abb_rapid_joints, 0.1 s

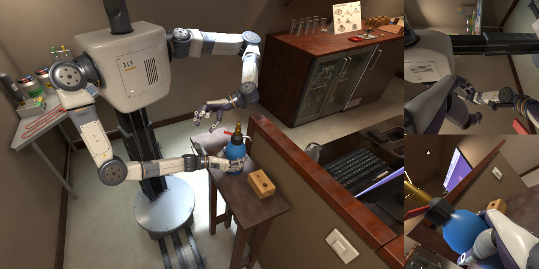R joints 26 7 -83 74 -94 -25 -147, 420 230 109, 0 100 -8, 100 0 0, 89, tips 14 -3 125, 21 104 124, 4 99 126, -12 101 123, -28 105 101. L joints 70 68 -92 119 -38 65 27, 325 125 277, 11 -78 -61, 96 25 -13, 49, tips 15 -15 124, 23 -79 126, 6 -79 125, -10 -40 66, -22 -39 59. Torso joints 843. Base. Camera 812 -323 820, -56 50 -66, 68 73 -3
T_ROB_R: MoveAbsJ [26.0,7.4,-83.4,74.4,-93.8,-24.5,-147.1], vmax, fine, tool0;
T_ROB_R: g_MoveTo 89.2;
T_ROB_R: Set_thumb [14.5,-2.7,125.5];
T_ROB_R: Set_index [21.0,103.6,124.4];
T_ROB_R: Set_middle [3.8,99.4,126.3];
T_ROB_R: Set_ring [-12.3,100.5,122.8];
T_ROB_R: Set_little [-28.0,104.9,101.3];
T_ROB_L: MoveAbsJ [69.6,67.8,-91.5,119.2,-37.6,65.1,27.0], vmax, fine, tool0;
T_ROB_L: g_MoveTo 48.9;
T_ROB_L: Set_thumb [15.3,-14.7,124.0];
T_ROB_L: Set_index [23.5,-78.7,125.6];
T_ROB_L: Set_middle [6.3,-78.6,125.1];
T_ROB_L: Set_ring [-9.6,-39.8,66.3];
T_ROB_L: Set_little [-21.6,-39.2,59.4];
Set_torso [843.2];
Set_base [0.0,0.0,0.0];

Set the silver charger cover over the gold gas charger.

T_ROB_R: MoveAbsJ [26.0,7.4,-83.3,74.4,-93.4,-24.2,-147.6], vmax, fine, tool0;
T_ROB_R: g_MoveTo 74.2;
T_ROB_R: Set_thumb [14.4,32.3,126.5];
T_ROB_R: Set_index [20.2,82.4,128.3];
T_ROB_R: Set_middle [4.8,83.8,125.6];
T_ROB_R: Set_ring [-12.0,93.0,123.8];
T_ROB_L: MoveAbsJ [61.3,73.2,-92.7,123.2,-34.4,54.9,18.9], vmax, fine, tool0;
T_ROB_L: g_MoveTo 49.1;
T_ROB_L: Set_thumb [15.3,-15.0,124.0];
T_ROB_L: Set_index [23.3,-78.5,125.5];
T_ROB_L: Set_middle [6.2,-78.1,125.1];
T_ROB_L: Set_ring [-9.6,-39.7,66.3];
T_ROB_L: Set_little [-21.3,-39.1,58.8];
Set_base [-0.1,0.1,0.0];
